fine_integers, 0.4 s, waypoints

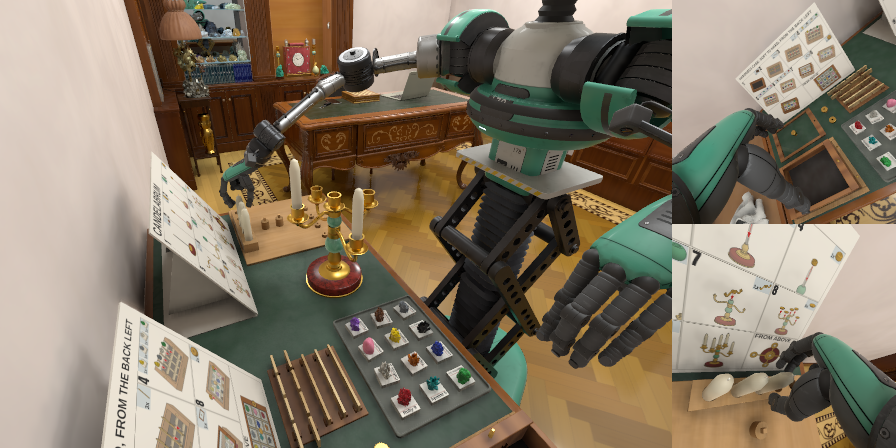R 638 -346 112, -1 -1 -100, 85 -52 0, 35, tips 15 22 124, 24 71 126, 6 72 126, -10 41 66, -21 39 59. L 395 430 315, 0 1 -100, -100 0 0, 96, tips 15 12 123, 21 -106 124, 4 -106 125, -13 -107 122, -28 -104 102. Base. Camera 734 544 579, -34 -77 -53, -91 41 0
63768,-34629,11204,27379,15325,-149,3461,1490,2193,12417,2407,7149,12562,616,7158,12561,-990,4050,6581,-2113,3949,5901,39465,42958,31469,-22164,22202,105,9600,1505,1203,12307,2109,-10567,12423,398,-10620,12530,-1253,-10690,12154,-2813,-10437,10222,0,0,0

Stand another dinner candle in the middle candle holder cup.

63774,-34640,11218,27377,15323,-152,842,1497,3525,12423,2409,5825,12566,615,5844,12563,-1001,4053,6540,-2165,3944,5828,39471,42967,31461,-22165,22202,105,9600,1504,1203,12307,2109,-10567,12423,398,-10620,12530,-1253,-10690,12154,-2814,-10437,10222,1,3,1
